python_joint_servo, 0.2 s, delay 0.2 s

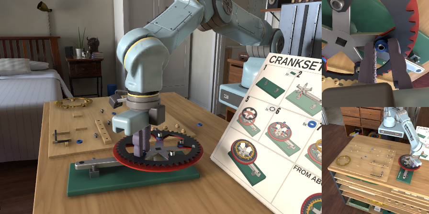R joints -25 70 17 46 -39 78 -114, 665 359 909, 0 1 -100, 78 63 1, 16. Torso joints 581. Base. Camera 822 866 1156, -34 -89 -29, -93 35 1
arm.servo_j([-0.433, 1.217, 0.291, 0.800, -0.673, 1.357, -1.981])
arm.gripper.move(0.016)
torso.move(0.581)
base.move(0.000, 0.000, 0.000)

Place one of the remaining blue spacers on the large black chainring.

arm.gripper.move(0.031)
